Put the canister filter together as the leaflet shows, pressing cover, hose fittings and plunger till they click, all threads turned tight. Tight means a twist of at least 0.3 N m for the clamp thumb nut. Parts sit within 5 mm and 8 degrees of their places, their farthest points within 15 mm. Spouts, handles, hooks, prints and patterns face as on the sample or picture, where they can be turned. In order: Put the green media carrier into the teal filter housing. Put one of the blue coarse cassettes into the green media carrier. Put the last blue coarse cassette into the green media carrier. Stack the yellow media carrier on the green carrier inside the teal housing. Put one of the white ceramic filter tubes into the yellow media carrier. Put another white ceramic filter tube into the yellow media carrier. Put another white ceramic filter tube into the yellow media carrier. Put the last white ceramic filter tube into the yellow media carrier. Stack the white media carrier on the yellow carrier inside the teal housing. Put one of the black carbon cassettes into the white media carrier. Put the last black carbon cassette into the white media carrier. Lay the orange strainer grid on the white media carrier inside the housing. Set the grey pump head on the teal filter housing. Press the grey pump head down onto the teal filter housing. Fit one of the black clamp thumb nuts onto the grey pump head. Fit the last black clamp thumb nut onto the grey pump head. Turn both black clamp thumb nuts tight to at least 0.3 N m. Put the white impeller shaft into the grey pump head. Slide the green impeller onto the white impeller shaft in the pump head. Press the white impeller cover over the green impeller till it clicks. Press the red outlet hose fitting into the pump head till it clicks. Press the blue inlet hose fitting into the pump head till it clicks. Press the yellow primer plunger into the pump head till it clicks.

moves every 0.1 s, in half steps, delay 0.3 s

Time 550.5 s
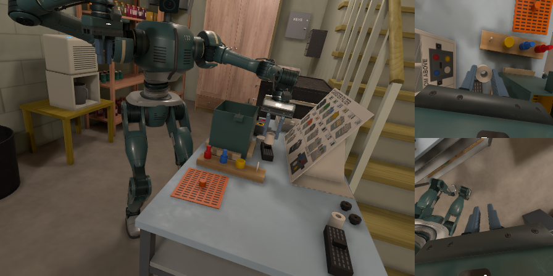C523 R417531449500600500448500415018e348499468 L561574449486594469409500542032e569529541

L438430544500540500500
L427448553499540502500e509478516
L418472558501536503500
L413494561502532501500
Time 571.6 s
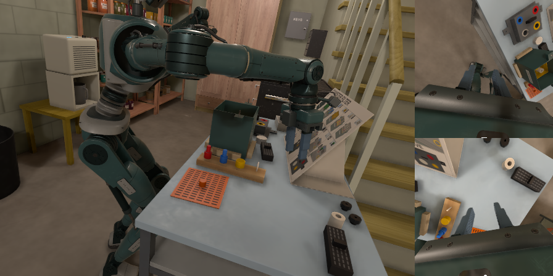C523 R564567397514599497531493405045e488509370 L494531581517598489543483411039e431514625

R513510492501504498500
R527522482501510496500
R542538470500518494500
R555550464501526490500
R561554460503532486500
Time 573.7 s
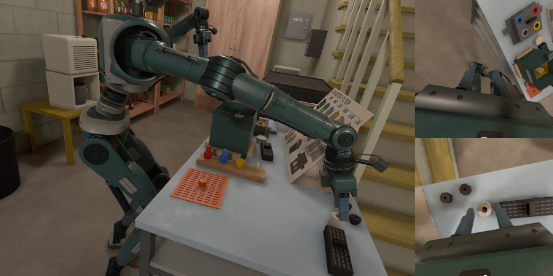C523 R596596376533594492475501403045e507521385 L494531581517598489543483411039e432514625

R500516500
R499510502
R500504500
hold
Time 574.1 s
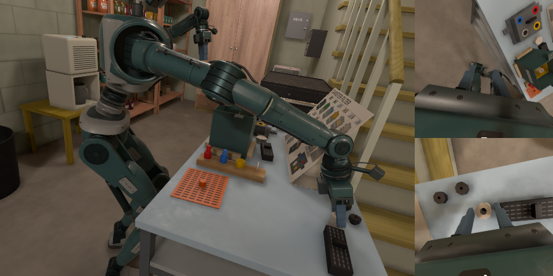C523 R596601376533594492475501403045e508524386 L494531581517598489542483411039e432514625

R500500500500500500480
hold
hold
hold
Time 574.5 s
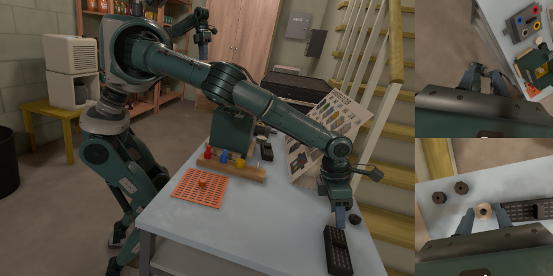C523 R596602376533594492475501403045e508524387 L494531581517598489542483411039e432514625

hold
hold
R500482500500500500494
R499464504
R493456521
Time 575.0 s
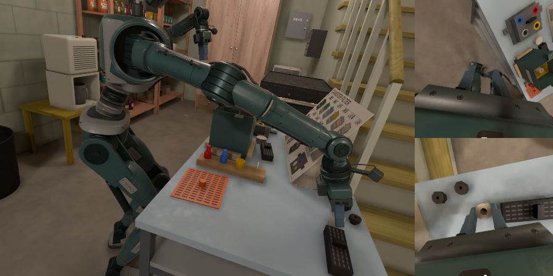C523 R596602376533594492475500403031e508524387 L494531581517598489542483411039e432514625

R484458539e481462476
R476454564e478458478
R469452582500500500500e477460479
R466452592500496500500
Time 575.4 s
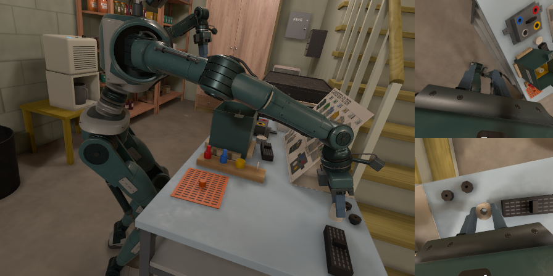C523 R596596378533594492475500403031e506521384 L494531581517598489542483411039e432514625

R466452592500492500500
R466452592500490500500
R465454594502486501500
R465454594501484503500
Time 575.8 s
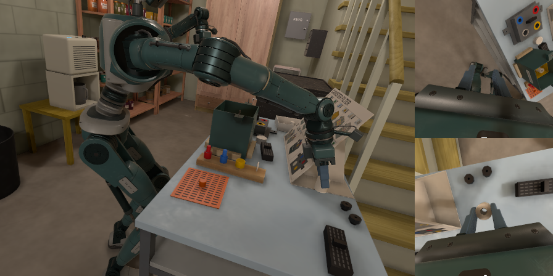C523 R588584397534594492477500403031e501512380 L494531581517598489543483411039e431514625

R467454594499482502500e505472510
R467454594500480500500
R465454594502478501500
R463454593502476501500
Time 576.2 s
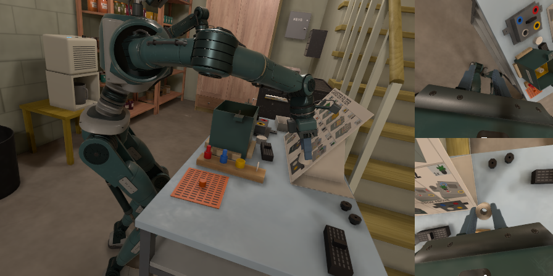C523 R581574417534594495487500401031e500508379 L494531581517598489543483411039e432514625

R463456593500474500500
R461460594500474500500
R458466596499474502500e519472530
R456468595499474502500e520468534
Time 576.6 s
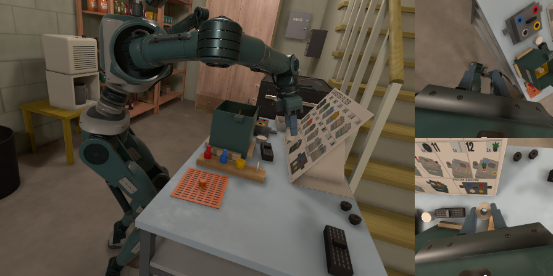C523 R573564437535594502504500400031e502503382 L494531581517598489543483411039e432514625

R456468595502474501500e520470539
R455472594502476501500e522476541
R454474596500480500500
R454478596500482500500
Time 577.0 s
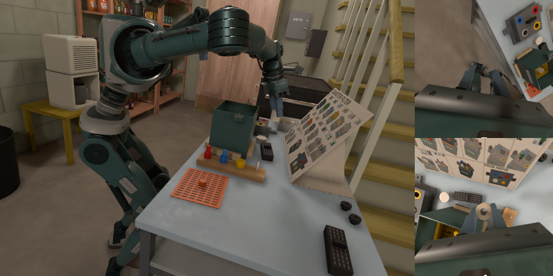C523 R563556458533594508524499403031e506497389 L494531581517598489542483411039e432514625

R454484596502482501500
R455496592502486501500
R460508584500488500500e522484565
R474520557500490500500
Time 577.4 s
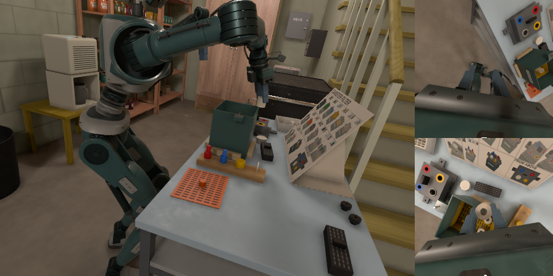C523 R555551477532594512537499407031e512492400 L494531581517598489543483411039e432514625

R488526528
R495520509502498501500
hold
hold
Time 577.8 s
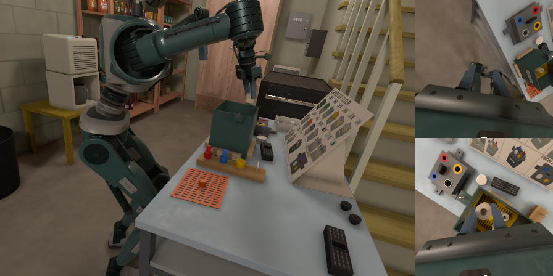C523 R546553494530594515546499411031e516489412 L494531581517598489543483411039e432514625

hold
R502518501
R502538501
R500554500
R501562498
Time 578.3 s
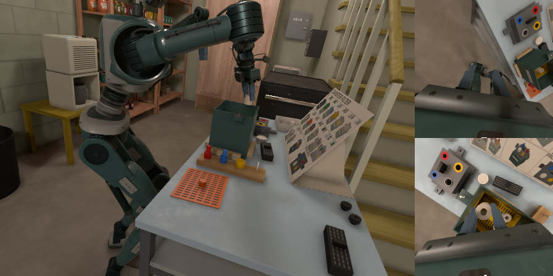C523 R546555495530594516547500412031e517490413 L494531581517598489542483411039e432514625

R500568500
R500568500499500502500e512526515
R500562500
R500554500
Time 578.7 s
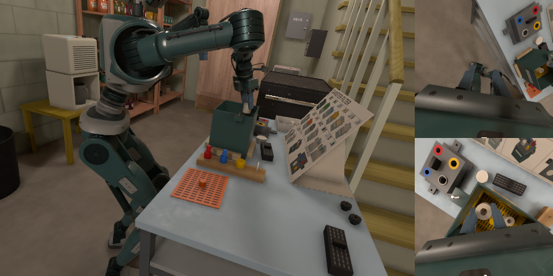C523 R546566495530594516547500412031e519495414 L494531581517598489543483411039e432514625

R500542500
R500528500
R500522500
R501524498
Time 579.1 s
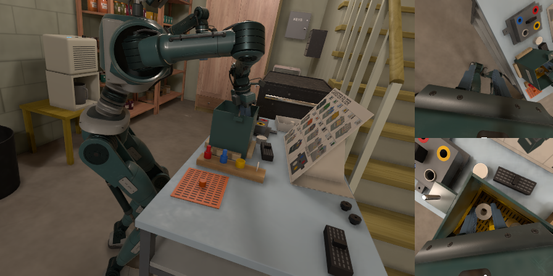C523 R546579495529594516547500412031e522501417 L494531581517598489543483411039e432514625

R501522498
R500518500
R500512500
R500504500
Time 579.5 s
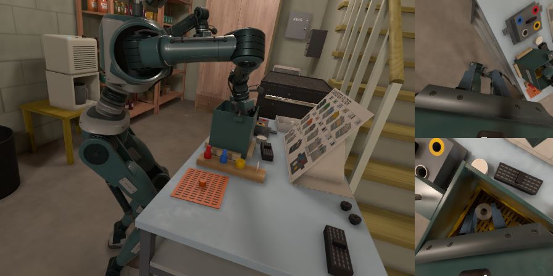C523 R546585495529594516547500412031e523505417 L494531581517598489542483411039e432514625

hold
hold
R500502500500500500510
R500502500500500500507
hold
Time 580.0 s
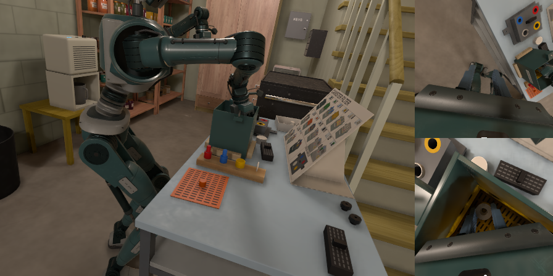C523 R546588495530594516547500412031e523506418 L494531581517598489542483411039e432514625

hold
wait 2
R500480500 L492508518500498500505
R499458497 L484518541502496501500
R495448490e489468483 L473530565504488501500
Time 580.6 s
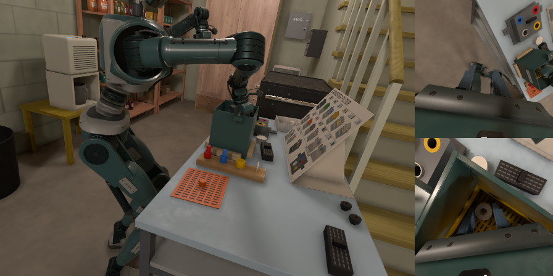C523 R546588495530594516547500412038e523506418 L494531581517598489543483411039e432514625

R489450477499502502500e485466476 L466542579507480505500
R476444458500508506500 L463546587509474503500
R470436441501516509500 L465546589511470504500
R465434431500522511500 L465546589514464503500
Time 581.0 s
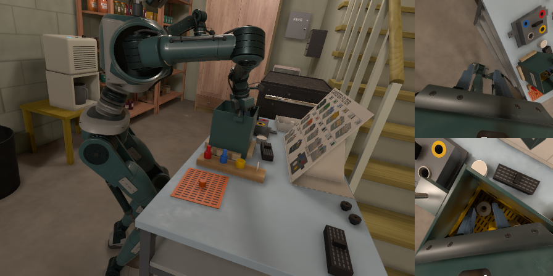C523 R546581494530594516547500412038e522502416 L491535589517598491547484413044e423516626

R465434429500526513500 L465546587516462501500
R465434431500528517500 L467544584516462501500
R463436430500532519500 L473538577515462501500
R463438430498536518500 L481530561511470500500
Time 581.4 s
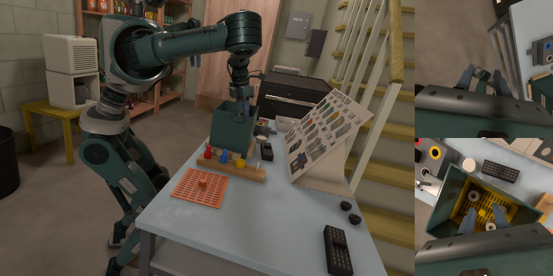C523 R539568482526596514537503407038e515496403 L483545609515599503566492425044e406515624

R465438429498536518500e451484451 L488520540507482498500
R469442424496536518500 L495508520504492499500
R473446419497536516500
R479450414495534515500
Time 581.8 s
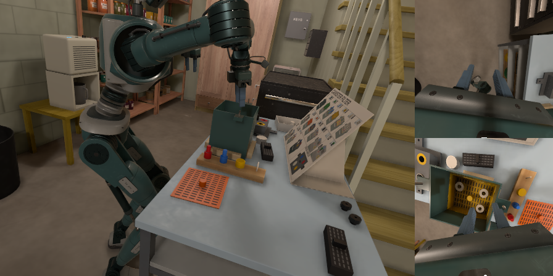C523 R532553467517598509514506401038e505493390 L477554625512598516583499445044e397514621

R483452409495530513500
R486454413494524511500
R488460420495520509500 L500500500
R489470439495514507500
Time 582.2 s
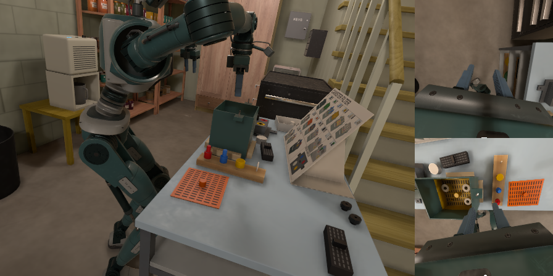C523 R526541450507600503487504401038e494493378 L477555628512598518585500448044e396513621

R493480459497510503500
R498490480
R500496494499502502500
hold
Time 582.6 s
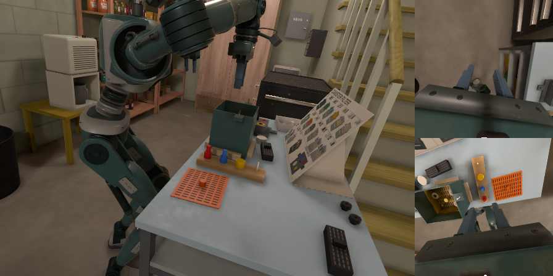C523 R523533433501600500473501404038e485498371 L477555628512598518585500448044e396513621

hold
hold
B500502496
B499505489
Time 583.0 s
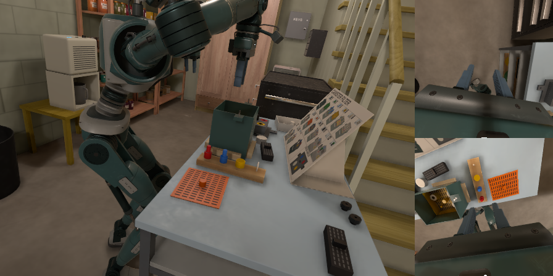C523 R522531431500600500470500404038e484499370 L477555628512598518585500448044e396513621

B499508481
B499511473
B499514466
B498517459
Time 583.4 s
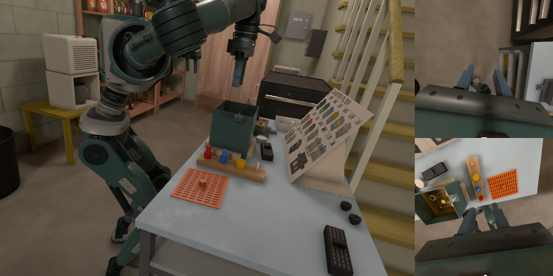C523 R520531430500600500468500405038e482499370 L479555628512598518584500446044e398513622

B498520452
B498523446
B498526440
B498528435
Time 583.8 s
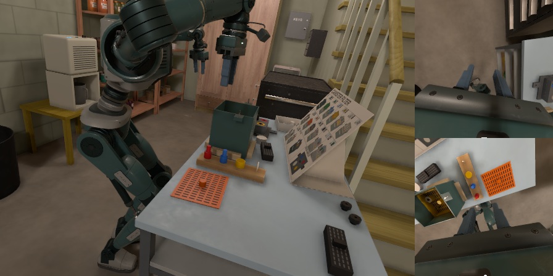C523 R511531426500600500458500409038e468499371 L492555627514598517577500437044e409513629

B498529431
B498531427
B498532423
B499533420
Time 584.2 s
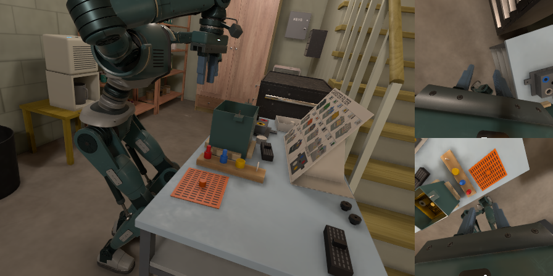C523 R495531422500600500442500419038e443499375 L514555623517598514564500423044e432513641

B499534419
B498535419
B498535418
L500500500 B498534418
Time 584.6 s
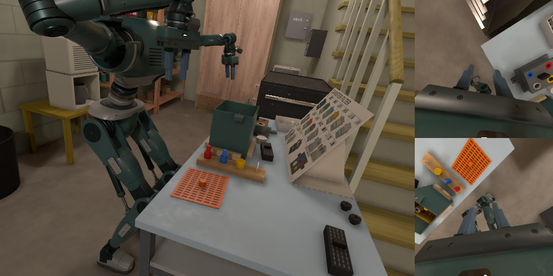C523 R474531421500600500424500435038e413499388 L540555612519598509544500410044e464513648

B498534419
B498533421
B498532424
B498530428
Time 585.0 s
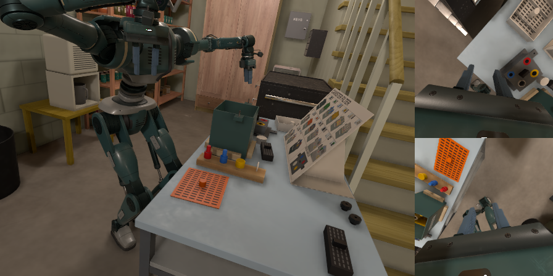C523 R452531426500600500410500456038e385499409 L564555594521598504521500402044e499513648

B498529432
B498527436
B498524442
B499522448
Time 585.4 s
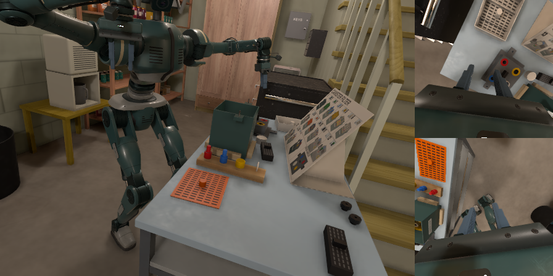C523 R433531435500600500403500477038e363499434 L580555573521598499498500400044e530513640

B499519454
B498517460
B498514468
B499510476
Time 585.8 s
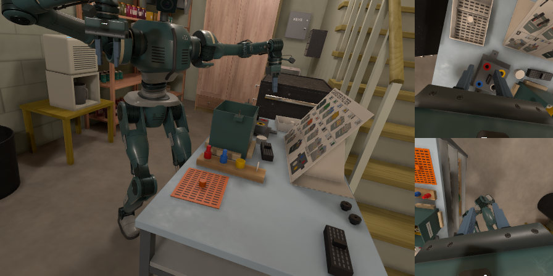C523 R421531444500600500400500495038e352499456 L590555555521598496481500402044e553513629

B500507483
B500504490
hold
hold
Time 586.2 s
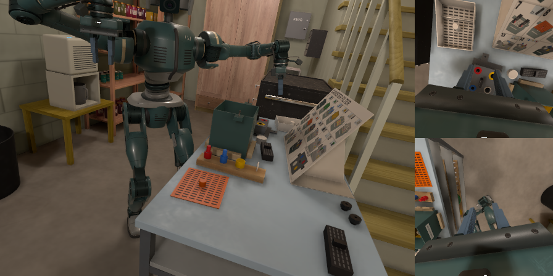C523 R415531450500600500400500504038e347499470 L594555545521598494472500404044e565513621

hold
hold
hold
L517508506
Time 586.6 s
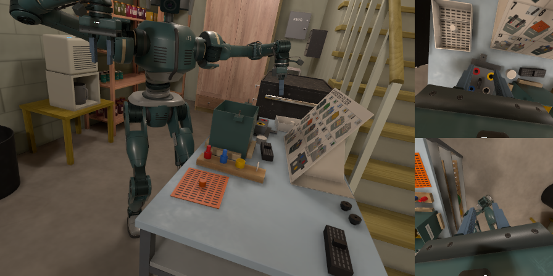C523 R414531450500600500400500505038e346499472 L594555543521598493471500404044e567513620

L537516511
L560530517
L577538522501498498500
L584544525499494497500
L586546526499490496500
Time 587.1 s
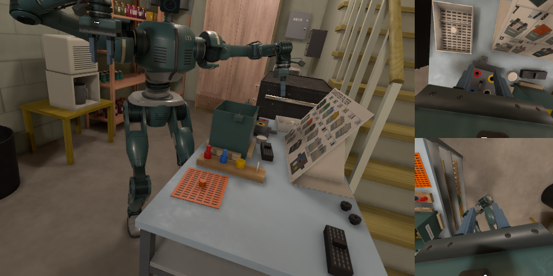C523 R414531450500600500400500505038e346499472 L598556544520598493471500404044e566513620

L586546526500488494500
L586546526500486494500
L588546526499484491500
L588546526499482491500
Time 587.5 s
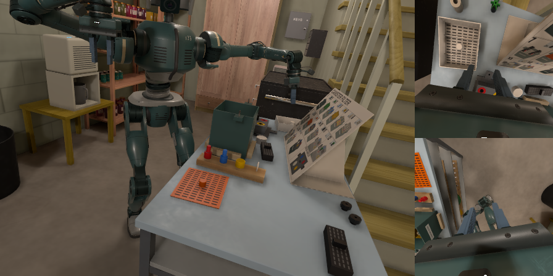C523 R415531450500600500400500505038e346499472 L613565549521598494474500404044e567513619

L586546526499482491500
L586548528499484491500
L584550531498486493500
L581550535498488493500
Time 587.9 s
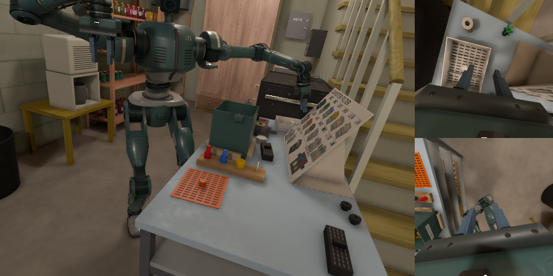C523 R414531450500600500400500505038e346499472 L635576555527596497486501401044e571515614

L575548534498490493500
L567542532
L551532524499496497500
L533522514
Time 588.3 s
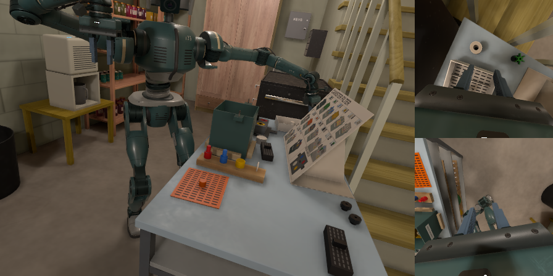C523 R415531450500600500400500505038e346499472 L653587562532595499497500400044e575519605

L515510505
hold
L500500500
hold
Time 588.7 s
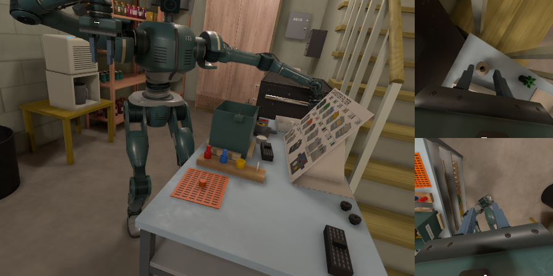C523 R415531450500600500400500505038e346499472 L664594568533594499500499400044e578525596

L500502500
L500510500
L500520500
L500526500
L500526500
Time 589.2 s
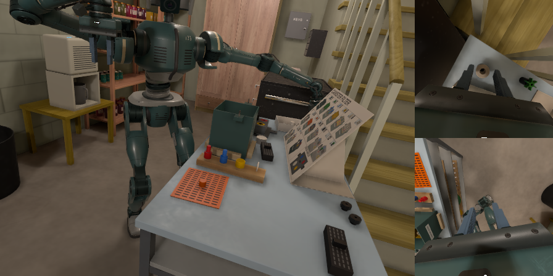C523 R414531450500600500400500505038e346499472 L665595568534594499500499400044e578525596

L499522502
L502516501
L500508500
hold
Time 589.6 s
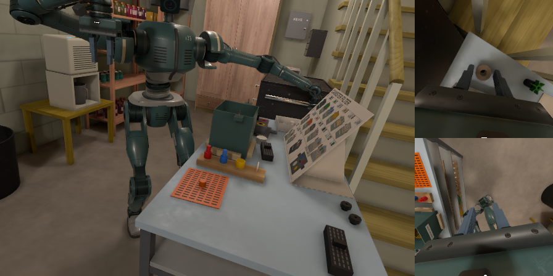C523 R415531450500600500400500505038e346499472 L664600568534594499500499400044e578527594

hold
L500500500500500500481
hold
hold
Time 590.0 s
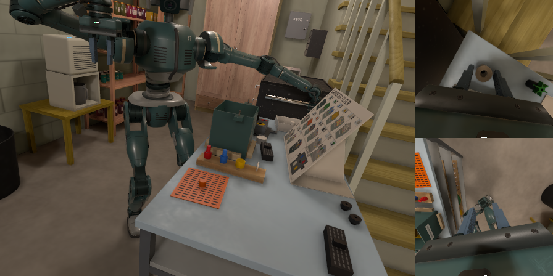C523 R414531450500600500400500505038e346499472 L665602568534594499500499400044e578528593

hold
hold
L500500500500500500492
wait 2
L500484500
L500462500
L500436500
